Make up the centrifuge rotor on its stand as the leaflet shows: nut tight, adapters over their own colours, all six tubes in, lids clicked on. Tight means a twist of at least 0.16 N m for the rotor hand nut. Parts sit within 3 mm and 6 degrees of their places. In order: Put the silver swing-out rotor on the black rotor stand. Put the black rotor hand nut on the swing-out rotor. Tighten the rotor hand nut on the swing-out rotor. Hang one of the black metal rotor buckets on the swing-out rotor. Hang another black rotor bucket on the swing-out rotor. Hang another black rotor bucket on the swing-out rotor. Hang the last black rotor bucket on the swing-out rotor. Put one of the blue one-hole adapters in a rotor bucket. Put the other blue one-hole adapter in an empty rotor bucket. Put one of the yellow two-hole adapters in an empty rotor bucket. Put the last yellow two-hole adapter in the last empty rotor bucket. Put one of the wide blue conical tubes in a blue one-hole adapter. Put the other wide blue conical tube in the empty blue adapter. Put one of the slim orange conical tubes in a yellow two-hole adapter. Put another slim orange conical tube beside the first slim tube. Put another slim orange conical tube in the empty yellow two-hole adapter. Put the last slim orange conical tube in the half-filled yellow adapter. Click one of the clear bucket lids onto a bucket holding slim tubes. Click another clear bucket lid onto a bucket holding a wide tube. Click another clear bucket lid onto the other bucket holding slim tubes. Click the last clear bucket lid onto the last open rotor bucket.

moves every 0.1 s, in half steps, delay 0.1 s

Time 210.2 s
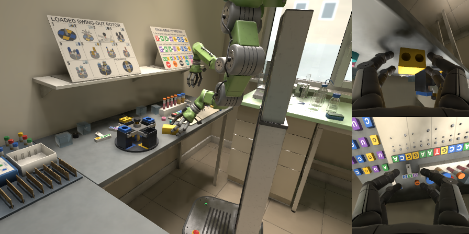C520 R537582652500600500432500427043t519470646i518529646m482530647r482471646e575536587 L506622534436576494510501401070t518543646i518457647m482457646r482543647e557550466

hold
hold
hold
hold
hold
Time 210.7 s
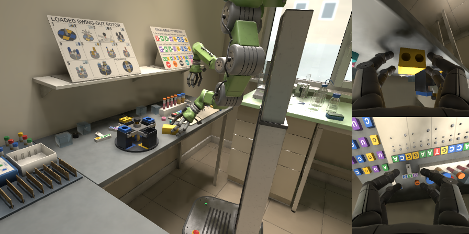C520 R537582652500600500432500427043t519470646i518529646m482530647r482471646e575536587 L506622534436576494510501401070t518543646i518457647m482457646r482543647e557550466

hold
hold
hold
hold
hold
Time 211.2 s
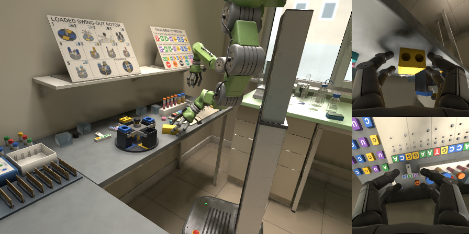C520 R537582652500600500432500427043t519470646i518529646m482530647r482471646e575536587 L506622534436576494510501401070t518543646i518457647m482457646r482543647e557550466

hold
hold
hold
hold
hold
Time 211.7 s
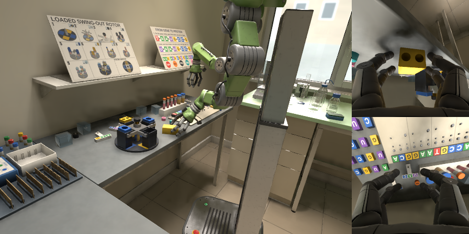C520 R537582652500600500432500427043t519470646i518529646m482530647r482471646e575536587 L506622534436576494510501401070t518543646i518457647m482457646r482543647e557550466

hold
hold
hold
hold
hold
